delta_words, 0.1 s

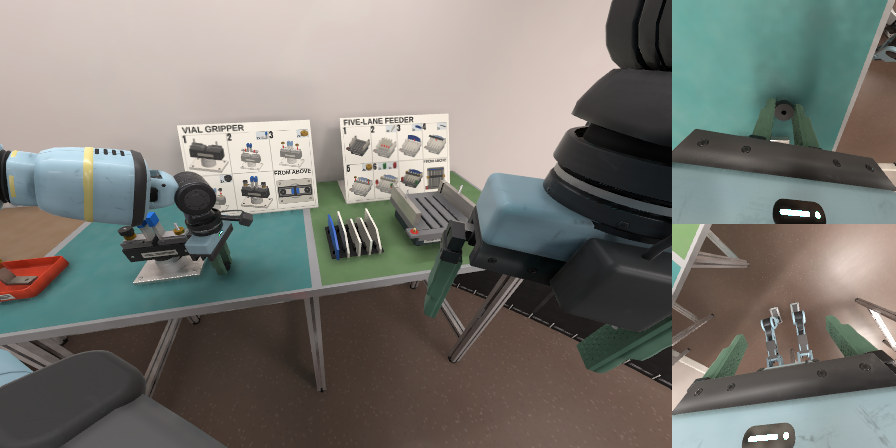R 147 183 99, 0 100 0, 93 0 -37, 110. L -283 428 388, 0 100 0, -2 0 -100, 25. Base. Camera 1269, 0 61 79, 100 0 0

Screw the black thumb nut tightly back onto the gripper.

R right 0 L up 15 close 25
